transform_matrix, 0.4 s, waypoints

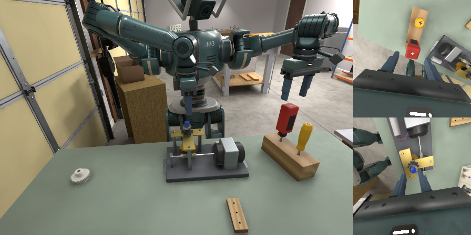R 393 -65 239, 0 1 -100, 100 1 0, 32. L 395 299 267, 0 0 -100, 25 -97 0, 66. Base. Camera 958 -104 526, -87 -1 -49, 3 100 -6
right matrix: -0.010 1.000 -0.001 0.393 1.000 0.010 0.010 -0.065 0.010 0.000 -1.000 0.239; gripper: 0.032
left matrix: 0.967 0.255 0.003 0.395 0.255 -0.967 0.003 0.299 0.004 -0.002 -1.000 0.267; gripper: 0.066
base: 0.000 0.000 0.000

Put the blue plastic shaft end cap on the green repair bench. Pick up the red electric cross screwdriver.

right matrix: -0.012 1.000 0.000 0.397 1.000 0.012 0.009 -0.072 0.009 0.000 -1.000 0.189
left matrix: 0.971 0.238 0.003 0.394 0.238 -0.971 0.003 0.296 0.004 -0.002 -1.000 0.175
